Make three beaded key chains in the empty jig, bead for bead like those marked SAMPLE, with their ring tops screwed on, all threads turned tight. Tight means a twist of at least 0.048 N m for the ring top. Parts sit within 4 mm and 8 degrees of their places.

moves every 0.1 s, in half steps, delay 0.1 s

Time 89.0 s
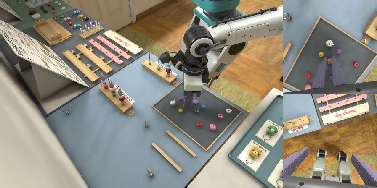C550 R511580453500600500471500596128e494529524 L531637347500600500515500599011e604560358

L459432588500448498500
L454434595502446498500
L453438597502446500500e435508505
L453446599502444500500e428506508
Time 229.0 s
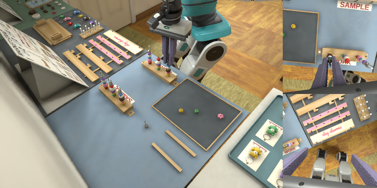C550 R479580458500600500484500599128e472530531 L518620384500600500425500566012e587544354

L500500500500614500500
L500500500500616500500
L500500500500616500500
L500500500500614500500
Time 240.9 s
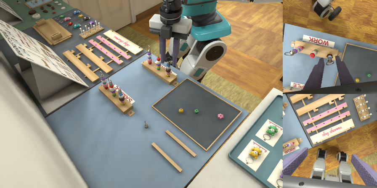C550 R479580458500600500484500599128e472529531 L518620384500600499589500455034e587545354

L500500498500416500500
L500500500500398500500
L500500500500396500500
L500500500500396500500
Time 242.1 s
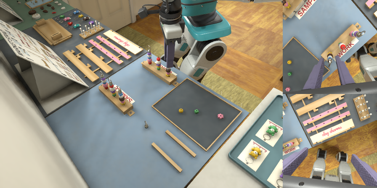C550 R479580458500600500484500599128e472529531 L518620384500600500482500598034e587545354

L500500500500396500500
L500500500500396500500
L500500500500404500480
L500500500500440500500e504504499
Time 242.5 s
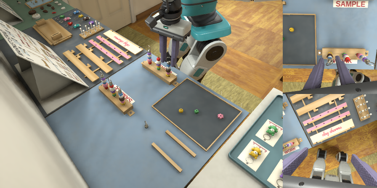C550 R479580458500600500484500599128e472529531 L518620384500600500417500556034e587544354

hold
L500500500500498500500
hold
hold
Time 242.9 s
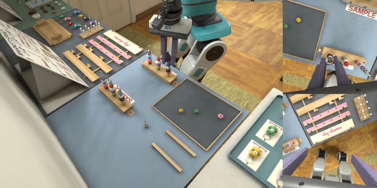C550 R479580458500600500484500599128e472529531 L518620384500600500409500541023e587545354

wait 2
L500500500500544500500
L500500500500590500500
L500500500500604500500
L500500500500604500500
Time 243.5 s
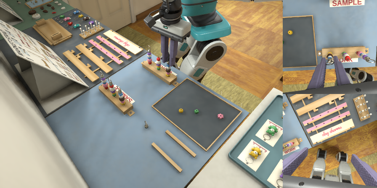C550 R479580458500600500484500599128e472529531 L518620384500600500443500582023e587544354

L500500500500604500500
L500500500500606500500e500508498
L500500500500606500500
L500500500500604500500
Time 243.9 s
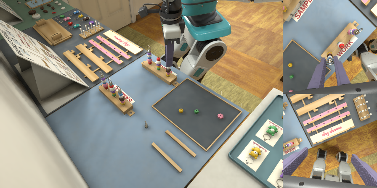C550 R479580458500600500484500599128e472529531 L518620384500600500509500600023e587545354

L500500500500604500500
L500500500500606500500
L500500500500606500500
L500500500500604500500
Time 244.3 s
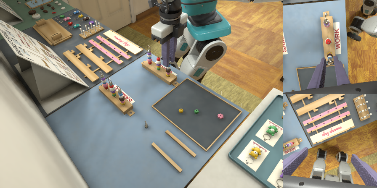C550 R479580458500600500484500599128e471529531 L518620384500600500584499554023e586545354

L500500500500604502500
L500500500500606502500e500506502
L500500500500606500500
L500500500500602500500
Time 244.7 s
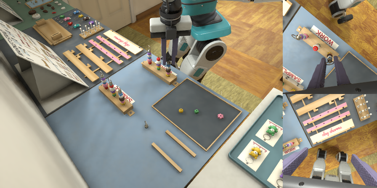C550 R479580458500600500484500599128e472529531 L518620384500600500599500487023e587545354

L500500500500588500500
L500500500500572500500
L500500500500556500500
L500500500500546500500
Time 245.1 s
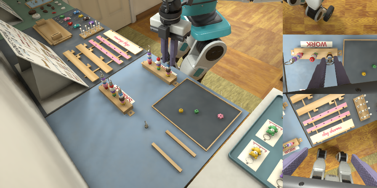C550 R479580458500600500484500599128e472529531 L518620384500600500573499432023e586545354

L500500500500538500500
L500500500500532500500
L500500500500518500500
L500500500502506500500
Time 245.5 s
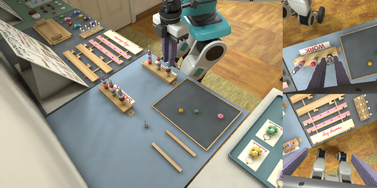C550 R479580458500600500484500599128e472529531 L518620384500600499553499415023e586545354

hold
hold
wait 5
L500500502500502500512
hold
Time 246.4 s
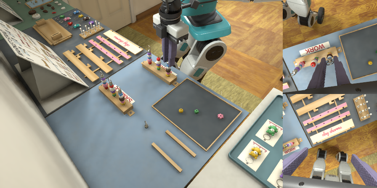C550 R479580458500600500484500599128e472529531 L518620384501600500552500415022e586545354

L500500500
hold
hold
hold
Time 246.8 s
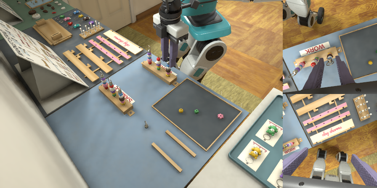C550 R479580458500600500484500599128e472529531 L518620384501600500551500414034e586545354

L500488500
L500466500
L496444493500496502500
L491428478500488500500
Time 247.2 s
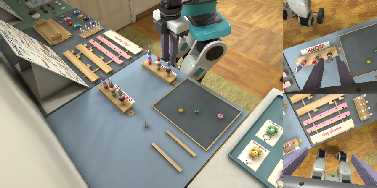C550 R479580458500600500484500599128e472529531 L518615384500600500552500414034e587544354

L487438468500468500500
L484470465500442500500
L483498461500424498500e491506496
L481512455500418498500e489508496
